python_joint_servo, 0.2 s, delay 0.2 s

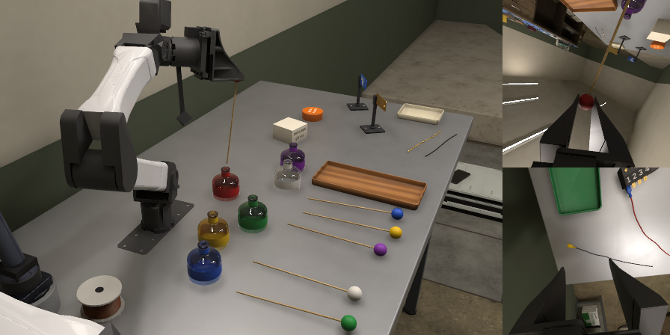R joints 0 29 70 85 90 1, 399 -295 114, -7 0 -100, 1 100 0, 75. L joints -105 -59 132 33 31 -6, 159 489 280, 71 69 -14, -71 69 -14, 24. Camera 593 -432 608, -35 81 -47, 92 40 0
right.servo_j([0.008, 0.510, 1.226, 1.478, 1.565, 0.019])
right.gripper.move(0.075)
left.servo_j([-1.830, -1.030, 2.310, 0.574, 0.537, -0.103])
left.gripper.move(0.024)

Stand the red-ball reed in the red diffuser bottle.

left.servo_j([-1.847, -1.041, 2.329, 0.585, 0.522, -0.127])
left.gripper.move(0.023)
